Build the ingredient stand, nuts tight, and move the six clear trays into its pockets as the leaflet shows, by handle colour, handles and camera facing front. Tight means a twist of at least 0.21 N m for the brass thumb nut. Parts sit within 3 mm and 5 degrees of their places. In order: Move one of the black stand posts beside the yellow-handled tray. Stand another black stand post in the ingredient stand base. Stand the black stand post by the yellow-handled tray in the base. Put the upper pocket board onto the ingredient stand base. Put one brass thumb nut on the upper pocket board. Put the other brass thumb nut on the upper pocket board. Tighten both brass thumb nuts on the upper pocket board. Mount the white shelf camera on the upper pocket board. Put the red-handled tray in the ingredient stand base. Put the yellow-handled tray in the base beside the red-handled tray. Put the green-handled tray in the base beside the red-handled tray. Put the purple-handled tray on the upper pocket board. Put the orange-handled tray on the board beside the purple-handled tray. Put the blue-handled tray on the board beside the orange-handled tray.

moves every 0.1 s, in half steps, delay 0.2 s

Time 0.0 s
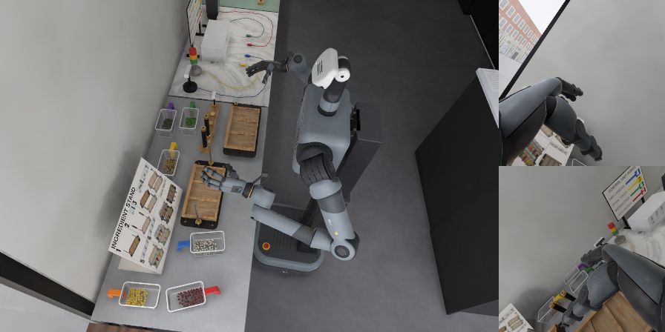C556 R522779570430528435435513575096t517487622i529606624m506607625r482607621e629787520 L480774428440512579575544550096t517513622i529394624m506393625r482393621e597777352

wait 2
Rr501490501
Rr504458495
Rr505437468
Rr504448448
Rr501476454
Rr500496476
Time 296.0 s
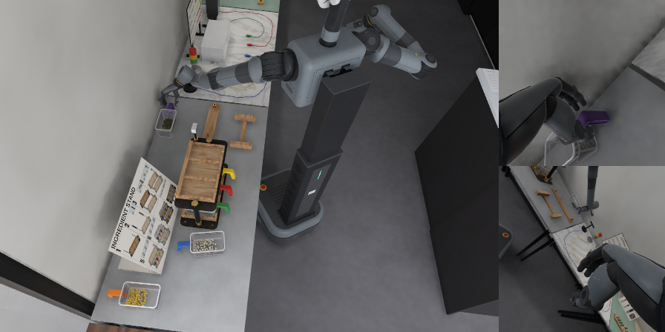C556 R644769632497595531401500490044t516516624i526577625m506577624r487541566e703732542 L403847582497594465600500491044t517483624i526423625m506423625r485423621e478754535

hold
L500500500500502500500
hold
Lt500497500i500503500m500503500r500503500
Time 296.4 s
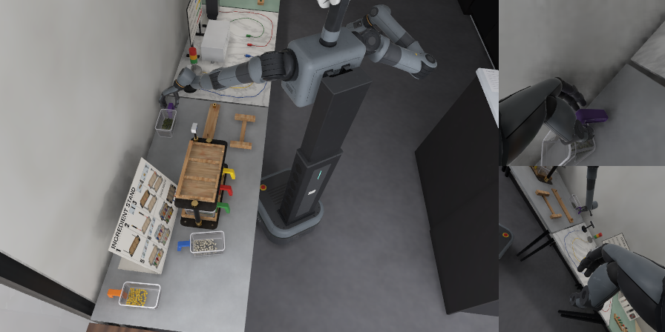C556 R644769632497595531401500490044t516516624i526577625m506577624r487541566e703732542 L403848581497594465600500490044t517483624i526423625m506423625r485423621e479755535

Lt500495500i500505500m500505500r500505500
Lm500505500r500505500
Lt500496500i500505500m500505500r500505500
Lt500496500i500505500m500505500r500505500
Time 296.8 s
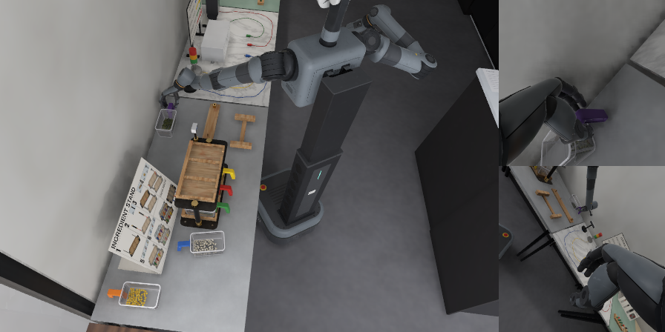C556 R644769632497595531401500490044t516516624i526577625m506577624r487541566e703732542 L403848581497594465599500490035t517479624i526428625m506427625r485427621e479755535

Lt500496500i500505500m500505500r500505500
Lt500496500i500505500m500505500r500505500
Lt500496500i500505500m500505500r500505500
Lt500496500i500505500m500505500r500505500
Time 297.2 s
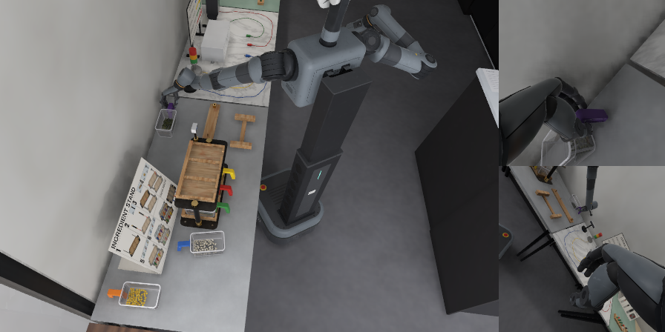C556 R644769632497595531401500490044t516516624i526577625m506577624r487541566e703732542 L403848581497594465599500490026t517475624i525433625m506433625r486433621e479755535

Lt500498500i500505500m500505500r500505500
Lt500499500i500501500m500501500r501506500
Lt501483495i499508497m500504498r500502499
Lt503468488i499516494m500508496r500505498
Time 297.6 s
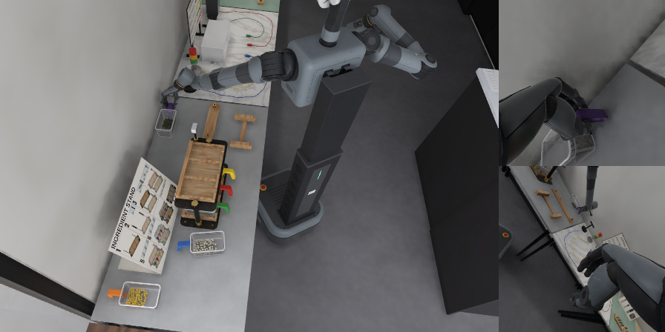C556 R644769632497595531401500490044t516516624i526577625m506577624r487541566e703732542 L403848581497594465599500490020t517474624i525437625m506438625r486439622e479755535

Lt506458480i498522490m500511494r501507497
Lm500511495r500506498
Li498523490m500512495
hold
hold
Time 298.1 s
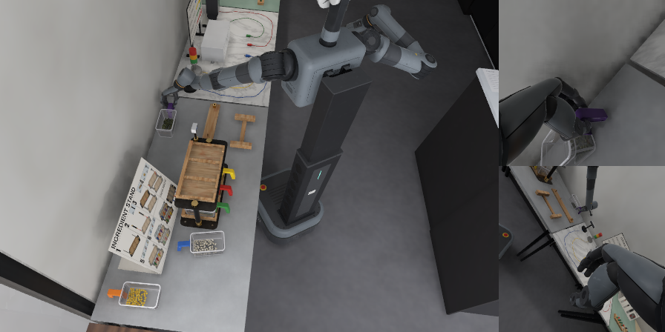C556 R644769632497595531401500490044t516516624i526577625m506577624r487541566e703732542 L403849581497594465599500490017t517471623i525437624m506438624r486438621e479755535

hold
L500488500
L502476501e473476478
L505462503500504500500
L517452507500510500500
L540444514500516500500
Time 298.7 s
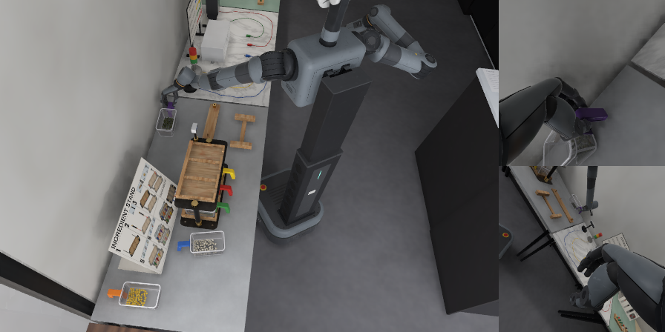C556 R644769632497595531401500490044t516516624i526577625m506577624r487541566e703732542 L403845581496594465599500489017t517471623i525437624m506438624r486438621e474751530

L565442523498520499500
L581442532498522499500
L589448534498524499500
L590452535498526499500e485472482
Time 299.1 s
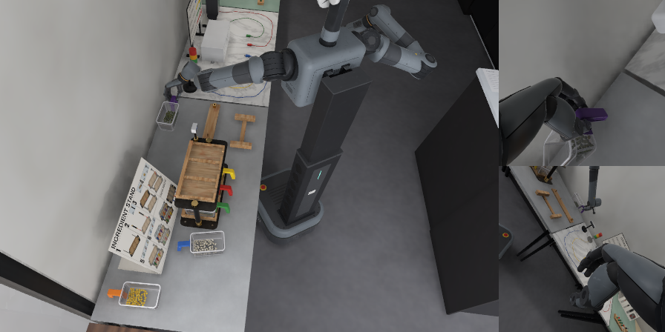C556 R644769631497595531401500490044t516516624i526577625m506577624r487541566e703732542 L413833585492594466597500477017t517471623i525437624m506438624r486438621e466743519

L591454538498526499500e489474491
L593454539500526500500e492482498
L595456536498526499500e495486501
L593456535498528499500
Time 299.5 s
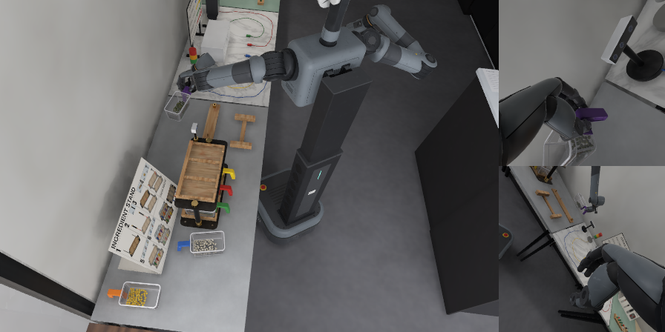C556 R644769632497595531401500490044t516516624i526577625m506577624r487541566e703732542 L433823593485594469591501458017t517471623i525437624m506438624r486438621e463738515

L594456537498532499500
L594458537498534499500
L594458537498534499500r500507497
L593458535500534500500e500492521
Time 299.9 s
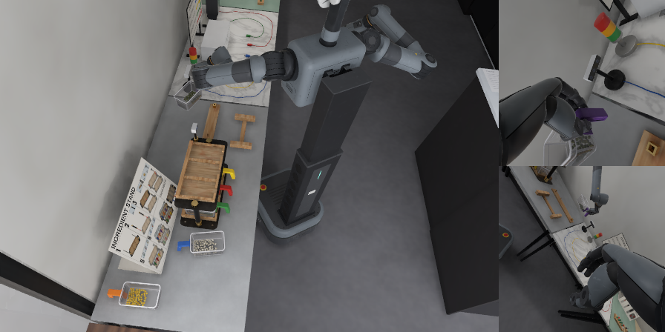C556 R644769632497595531401500490044t516516624i526577625m506577624r487541566e703732542 L453813601478594473579500439017t517471623i525437624m506438624r486438621e463736516

L591456534500536500500e500490521
L591456534498538499500e501492523
L591458531498536499500e503494527
L592456529500536500500e506496531
